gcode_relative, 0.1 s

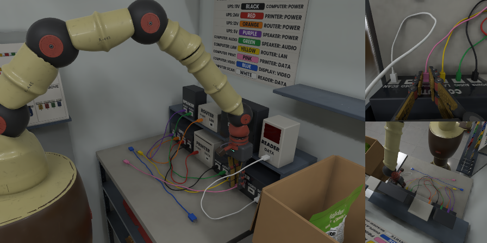R 705 -167 55, 7 0 -100, -2 100 0, 16. Base. Camera 85 -756 660, 50 77 -40, 84 -54 0

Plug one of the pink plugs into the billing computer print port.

G91 G1 X-0.4 Y0.0 Z0.3 A0.0 B0.2 C0.0 S7.8
